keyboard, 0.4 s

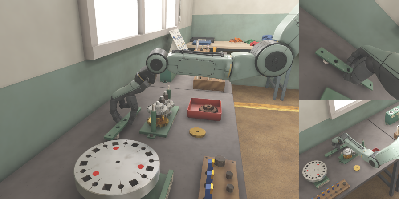R -98 368 725, 0 100 0, -94 -1 34, 25, tips 19 35 148, 30 79 150, 8 79 149, -14 48 77. Base. Camera 395, 0 37 93, 100 1 0

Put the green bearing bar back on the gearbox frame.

> r9 x15 ring 0 1 -3
